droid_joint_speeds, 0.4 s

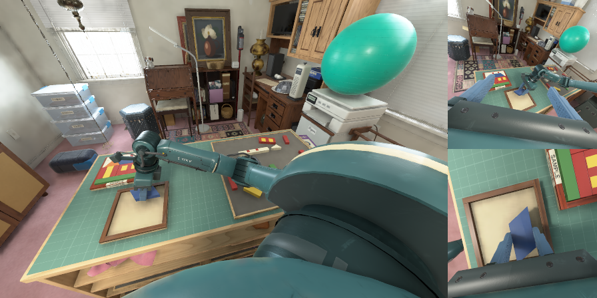R joints 48 21 -46 92 -126 92 -13, 516 -70 910, 16 29 -94, 87 -49 0, 42. L joints 49 40 -1 111 -83 86 -10, 466 191 1246, 42 -85 -33, -88 -46 8, 110. Torso joints 421. Base. Head -43 39. Camera 92 -59 1360, 57 -53 -63, -68 -73 0

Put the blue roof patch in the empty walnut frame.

[-0.05, 0.01, -0.03, -0.03, -0.03, -0.08, -0.03, 0.71, 0.00, 0.00, 0.00, 0.00, 0.00, 0.00, 0.00, 0.00, 0.000, 0.000, 0.000, 0.000, 0.00, 0.00]
